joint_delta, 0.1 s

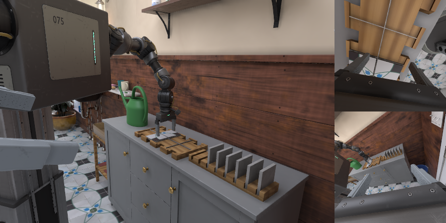R joints -28 62 52 132 -62 38 -97, 344 -348 435, 35 87 -34, 86 -44 -26, 110. L joints 45 93 -97 105 -38 -13 -116, 219 617 89, 1 6 -100, -55 -83 -5, 110. Torso joints 925. Base. Camera 536 -524 505, -26 94 -24, 96 27 2

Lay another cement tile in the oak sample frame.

R500501499500500500500500 L501506506505576551495500
